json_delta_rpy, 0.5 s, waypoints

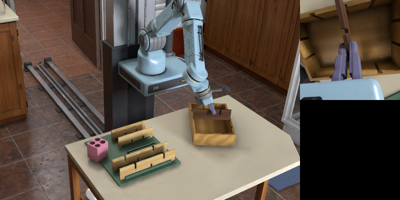R 619 -40 102, 25 41 -88, 85 -52 0, 5. Base. Camera 1752 -1091 1029, -73 47 -50, 53 85 3

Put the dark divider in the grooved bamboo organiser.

{"arm": {"position": {"x": 0.0, "y": 0.0, "z": -25.0}, "rotation": {"roll": 0.6, "pitch": 0.5, "yaw": -0.7}, "grip": 0.00}, "base": {"forward": -0.2, "left": 0.0, "turn_left": 0.0}}
